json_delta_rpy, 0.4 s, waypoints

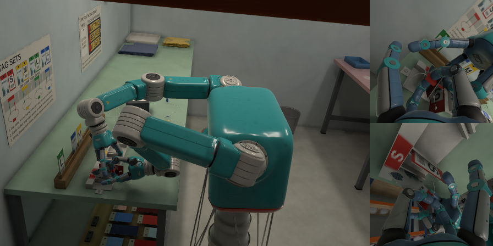R 464 52 79, -39 17 -91, -92 2 40, 0, tips 0 -5 110, 85 0 116, 0 5 112, -85 0 117. L 471 79 73, 98 1 -20, 20 -4 98, 0, tips 0 7 109, 76 0 122, 0 -7 110, -75 0 122. Base. Camera 224 1045 788, 0 -89 -46, -100 -4 8

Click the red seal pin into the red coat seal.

{"right": {"position": {"x": -0.9, "y": -6.3, "z": 5.6}, "rotation": {"roll": 4.0, "pitch": 0.0, "yaw": -4.6}, "grip": 0.13, "thumb": {"thumb_x": 0.0, "thumb_y": -11.0, "thumb_z": 0.6}, "index": {"index_x": 11.1, "index_y": 0.0, "index_z": -7.8}, "middle": {"middle_x": 0.0, "middle_y": 9.5, "middle_z": -0.7}, "ring": {"ring_x": -10.9, "ring_y": 0.0, "ring_z": -8.0}}, "left": {"position": {"x": -0.2, "y": 0.2, "z": -0.3}, "thumb": {"thumb_x": 0.0, "thumb_y": -13.2, "thumb_z": -12.2}, "index": {"index_x": -0.4, "index_y": 0.0, "index_z": 0.2}, "middle": {"middle_x": 0.0, "middle_y": 22.1, "middle_z": -21.5}, "ring": {"ring_x": -0.1, "ring_y": 0.0, "ring_z": -0.1}}, "base": {"forward": 0.2, "left": 0.0, "turn_left": 0.0}}
